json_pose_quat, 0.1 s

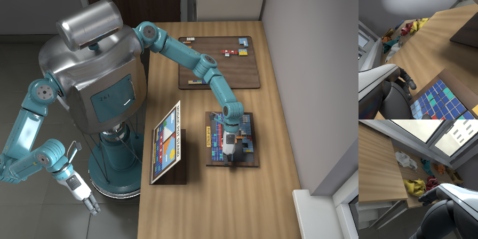R 474 -330 230, 0 0 -100, 100 0 0, 96, tips 15 -12 123, 21 106 124, 4 106 125. L 604 234 37, 0 -1 -100, -74 68 -1, 38, tips 16 -9 110, 16 -79 109, 7 -43 74. Base. Camera 1015 -354 1299, -45 36 -82, 65 76 -2
{"right": {"position": [0.474, -0.330, 0.230], "rotation": [0.000, -0.707, -0.707, 0.000], "gripper": 0.096, "thumb": [0.015, -0.012, 0.123], "index": [0.021, 0.106, 0.124], "middle": [0.004, 0.106, 0.125]}, "left": {"position": [0.604, 0.234, 0.037], "rotation": [0.003, 0.401, -0.916, 0.005], "gripper": 0.038, "thumb": [0.016, -0.009, 0.110], "index": [0.016, -0.079, 0.109], "middle": [0.007, -0.043, 0.074]}, "base": [0.000, 0.000, 0.000]}

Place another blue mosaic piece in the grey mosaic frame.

{"left": {"position": [0.582, 0.262, 0.042], "rotation": [0.004, 0.477, -0.879, 0.003], "gripper": 0.032, "thumb": [0.016, -0.014, 0.109], "index": [0.015, -0.080, 0.108], "middle": [0.007, -0.043, 0.073]}}
